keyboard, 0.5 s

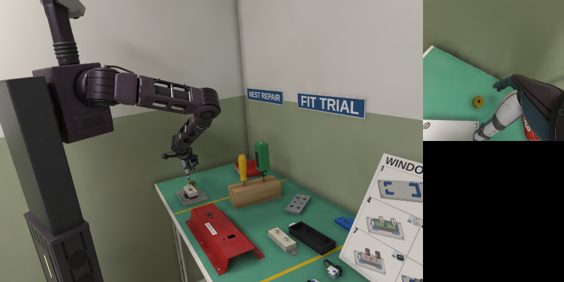R -150 479 1176, 10 99 4, 9 -5 99, 81, tips 13 -10 103, 20 88 105, 6 89 105, -8 34 52, -18 33 47. Base. Camera 549, -3 28 96, 99 11 0

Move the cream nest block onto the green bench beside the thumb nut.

> d1 r7 s67 i2 q19 l17 ring 0 0 3 little 0 0 1
